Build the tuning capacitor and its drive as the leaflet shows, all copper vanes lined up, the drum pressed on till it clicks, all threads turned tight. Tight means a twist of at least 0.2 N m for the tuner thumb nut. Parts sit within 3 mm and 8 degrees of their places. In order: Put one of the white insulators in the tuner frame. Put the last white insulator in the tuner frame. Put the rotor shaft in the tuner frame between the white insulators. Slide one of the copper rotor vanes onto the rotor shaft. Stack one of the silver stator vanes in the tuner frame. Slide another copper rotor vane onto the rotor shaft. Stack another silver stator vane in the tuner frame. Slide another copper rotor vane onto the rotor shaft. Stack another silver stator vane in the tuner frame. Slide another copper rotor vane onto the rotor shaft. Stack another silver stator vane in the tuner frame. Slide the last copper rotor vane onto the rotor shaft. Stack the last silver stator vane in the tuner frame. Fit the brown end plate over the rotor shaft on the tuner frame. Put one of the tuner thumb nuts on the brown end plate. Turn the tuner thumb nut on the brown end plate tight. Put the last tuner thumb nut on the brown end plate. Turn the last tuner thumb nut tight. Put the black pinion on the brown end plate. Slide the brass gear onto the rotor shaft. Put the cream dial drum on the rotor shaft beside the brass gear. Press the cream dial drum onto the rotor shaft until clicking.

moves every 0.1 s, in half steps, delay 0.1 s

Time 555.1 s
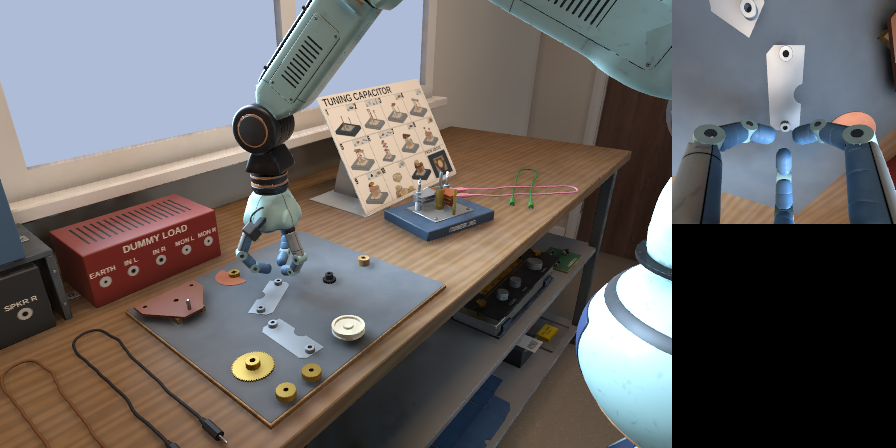C524 R471601424500600500426500567022t500481633i516509633m484509633e531481403

R500500500
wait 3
R500506500
R500516500500502500500
R500526500
R500532500
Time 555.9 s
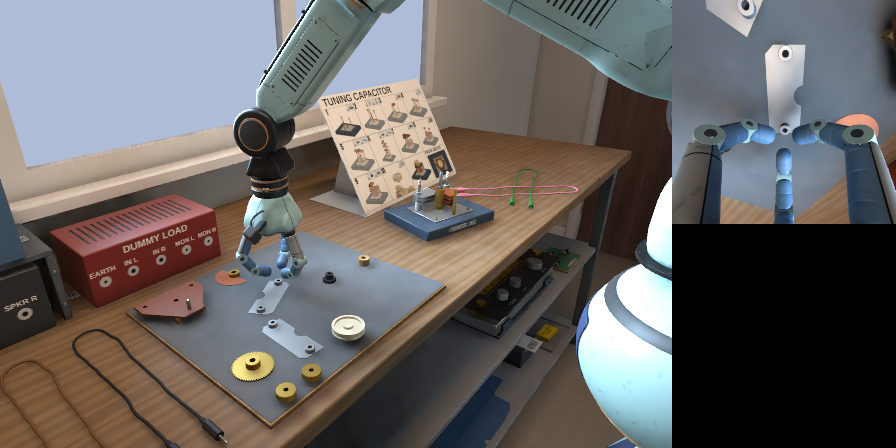C524 R471603424500600500426500568022t500481633i516509633m484509633e530482403

R500526500
R500516500
hold
hold
hold
